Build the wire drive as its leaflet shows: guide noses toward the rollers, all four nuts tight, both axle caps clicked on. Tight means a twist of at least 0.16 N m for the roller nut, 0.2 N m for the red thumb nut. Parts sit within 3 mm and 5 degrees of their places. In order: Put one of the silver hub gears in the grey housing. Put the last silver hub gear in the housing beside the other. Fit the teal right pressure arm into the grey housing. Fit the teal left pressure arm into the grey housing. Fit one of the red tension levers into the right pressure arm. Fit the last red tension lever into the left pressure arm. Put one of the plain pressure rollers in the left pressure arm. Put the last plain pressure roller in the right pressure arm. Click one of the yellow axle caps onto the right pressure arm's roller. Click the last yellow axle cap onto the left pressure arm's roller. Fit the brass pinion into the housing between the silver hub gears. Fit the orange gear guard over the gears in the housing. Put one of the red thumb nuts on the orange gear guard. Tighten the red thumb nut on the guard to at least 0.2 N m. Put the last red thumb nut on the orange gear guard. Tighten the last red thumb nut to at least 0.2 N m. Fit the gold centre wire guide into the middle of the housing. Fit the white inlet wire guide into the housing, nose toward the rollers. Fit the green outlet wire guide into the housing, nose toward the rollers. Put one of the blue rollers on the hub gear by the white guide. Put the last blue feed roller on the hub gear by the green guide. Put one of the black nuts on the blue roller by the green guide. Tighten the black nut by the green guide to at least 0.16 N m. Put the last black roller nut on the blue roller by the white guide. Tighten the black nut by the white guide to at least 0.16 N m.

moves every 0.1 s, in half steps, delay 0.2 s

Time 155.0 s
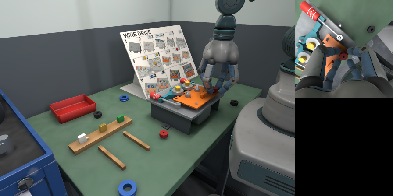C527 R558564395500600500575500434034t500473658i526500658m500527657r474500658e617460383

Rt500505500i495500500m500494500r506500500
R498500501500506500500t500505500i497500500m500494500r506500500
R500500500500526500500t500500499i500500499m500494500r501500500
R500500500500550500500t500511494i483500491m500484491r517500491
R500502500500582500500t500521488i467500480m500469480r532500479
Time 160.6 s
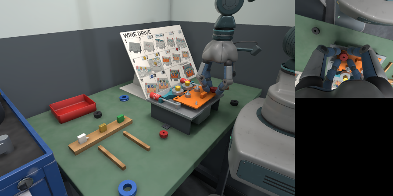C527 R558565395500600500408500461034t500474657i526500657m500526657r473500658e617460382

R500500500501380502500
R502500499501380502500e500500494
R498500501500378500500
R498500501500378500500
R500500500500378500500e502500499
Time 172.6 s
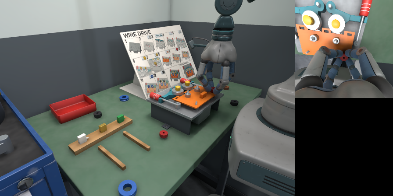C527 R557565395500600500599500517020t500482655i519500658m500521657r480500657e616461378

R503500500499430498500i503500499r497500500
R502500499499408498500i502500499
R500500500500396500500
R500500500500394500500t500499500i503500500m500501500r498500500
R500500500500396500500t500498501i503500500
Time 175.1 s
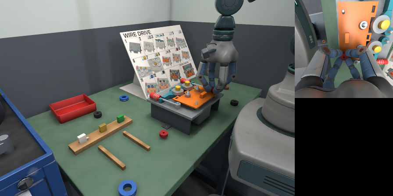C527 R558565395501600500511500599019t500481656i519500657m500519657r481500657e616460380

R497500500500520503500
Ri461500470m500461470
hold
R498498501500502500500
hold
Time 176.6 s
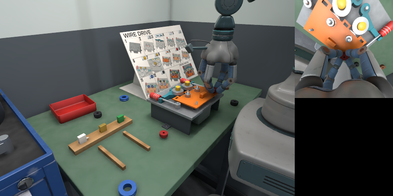C527 R558565395501600500573500568019t500482655i520500656m500520657r482500657e616460379

hold
Rt500512494i478500488m500476487r522500488
Rt500500499i501500500m500501500r501500500
Rt500498500i502500500m500502500r498500500
R503500503t500496500i504500500m500504500r496500500
R501500502t500497500i504500500r497500499
Ri503500500
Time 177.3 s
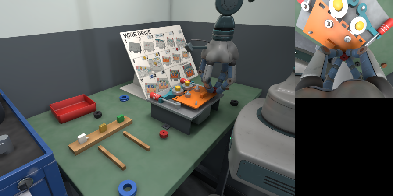C527 R557565395500600500576500565024t500480655i521500657m500523658r479500658e616460379

hold
Rt500499501i501500500m500502500r497500500
Rt500497501i502500500r497500500
R502502499t500496502i502500501
R500502497r498500500
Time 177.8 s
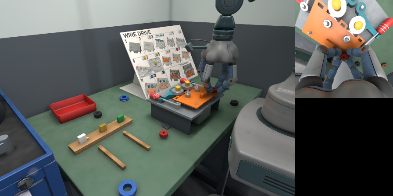C527 R558565395500600500576500565031t500477656i525500657m500527658r475500657e616460379

hold
Rt500499500
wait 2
R500484500
R497470500
R485464489500492500500
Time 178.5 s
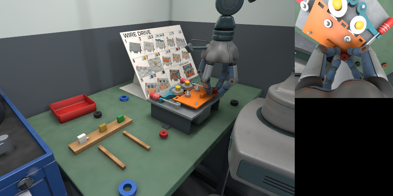C527 R558565395500600500576500565035t500473657i527500658m500527658r473500657e616460379

R469466476499482498500e493498516
R444466458499468498500e469498529
R425470445500458497500e444500536
R412478433505452493500
R405488428508450491500
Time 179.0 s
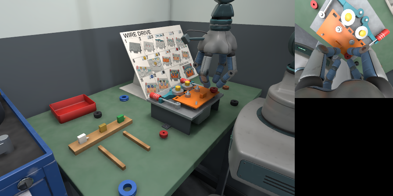C527 R551556390500600500567500574035t500473657i527500658m500527658r473500657e616460381

R404504426508450488500e370506507
R407522427507450489500e364510491
R415548436505454491500
R427570444502458493500
R441582455499464496500
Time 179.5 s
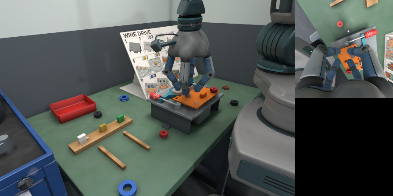C527 R525556371508599508524491597035t500473657i527500658m500527658r473500657e580462384

R452582465497468500500
R467562476497478500500
R481540487498486501500
R491518495
R497506500
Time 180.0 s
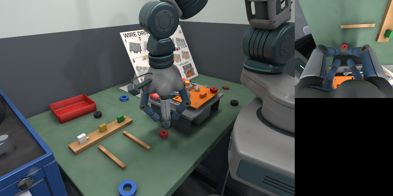C527 R513573361510599510498490599035t500473657i527500658m500527658r473500657e562468377

R500502500498500501500
hold
hold
hold
R498512501
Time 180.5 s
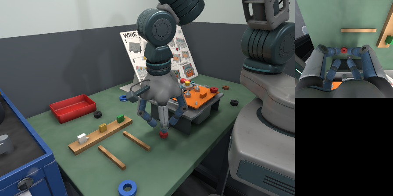C527 R512576361509599510495491599035t500473657i527500658m500527658r473500657e560469376

R498524501
R500534500
R500534500
R501530502
R500524500
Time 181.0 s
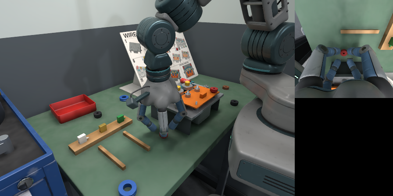C527 R512582361509599510495491599035t500473657i527500658m500527658r473500657e557471375

R491514489
R481506477
R478500474
R482500479m500499500
R490500488r501500500
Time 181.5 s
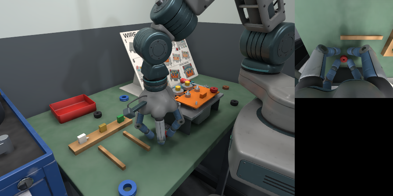C527 R509586358509599510495491599035t500473657i527500658m500527658r473500657e553473373

hold
hold
R500500500
hold
R500492500m500499499
R499480498r501500500
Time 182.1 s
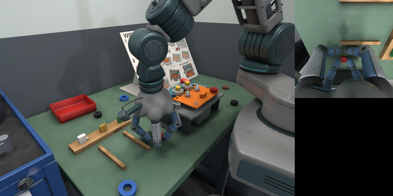C527 R507585356509599510495491599035t500473657i527500658m500527658r473500657e551474372

R499472498500494500500
R497468500497484500500m500501500
R501474502494466500500t500499500i501500500r499500500
R503486503492446499500
R504496505490430498500e516496510
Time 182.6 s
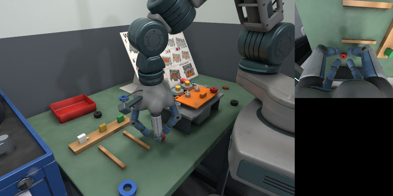C527 R507580356508599509487492599034t500473657i527500658m500526657r474500657e554471373

R504498505490424498500
R504496505490422501500
R504496505491420502500
R504496505491422502500
R504498505493424504500
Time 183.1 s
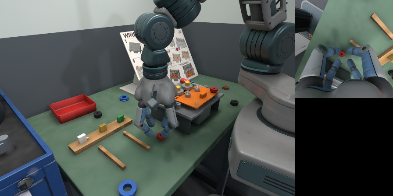C527 R508578357504600504430500572036t500472657i528500658m500527657r473500657e558469376

R503498503494436502500
R503498503497454503500
R501498502498474501500
R500498500498488501500
R500500500
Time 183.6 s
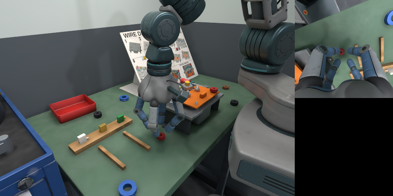C527 R509578357500600500403500525036t500472657i528500658m500527657r473500657e561467378

hold
hold
hold
R503508503500488500500
R508518506500474500500
R511530509500466500500
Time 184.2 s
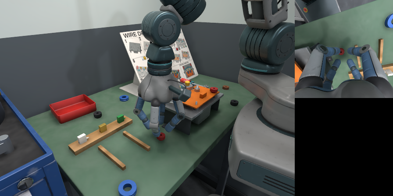C527 R509578357500600500402500521036t500472657i528500658m500527657r473500657e561467378

R511536509500466500500
R506536508500476500500
R503530503t500505500i495500500m500496500r505500500
R500516500500498500500
Rt500505500i495500500m500496500r505500500
